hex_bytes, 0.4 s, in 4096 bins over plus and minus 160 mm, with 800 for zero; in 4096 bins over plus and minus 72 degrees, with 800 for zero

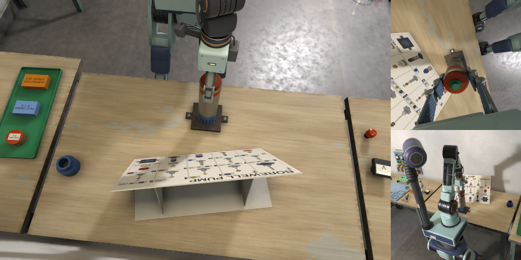R 46 587 387, 0 100 0, 16 0 99, 59. Base. Camera 784, 1 92 40, 100 -1 0

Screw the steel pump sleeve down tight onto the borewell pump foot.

7FF7F98027FF7F7B5F9D6800800800
